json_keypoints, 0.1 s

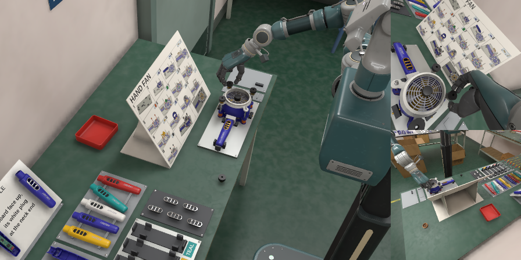R 468 -411 858, -1 0 -100, 88 47 -1, 28, tips 15 26 125, 24 69 125, 7 69 125, -10 40 66, -22 39 59. Base. Camera 181 906 1963, 21 -66 -72, -94 -35 5
{"arm": {"points": [468.8, -410.8, 978.0, 446.8, -422.4, 858.1, 489.1, -399.8, 857.8], "thumb": [14.7, 25.6, 124.6], "index": [23.8, 68.6, 125.4], "middle": [6.7, 68.5, 125.1], "ring": [-9.8, 40.4, 65.8], "little": [-21.7, 39.4, 58.7]}, "base": [0.0, 0.0, 0.000]}

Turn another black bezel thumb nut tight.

{"arm": {"points": [469.0, -409.9, 978.1, 451.1, -426.3, 858.1, 485.9, -393.1, 858.0], "thumb": [14.1, 25.4, 124.6], "index": [23.7, 68.7, 125.4], "middle": [6.6, 68.2, 125.1], "little": [-21.6, 39.4, 59.5]}, "base": [0.2, 0.2, 0.000]}
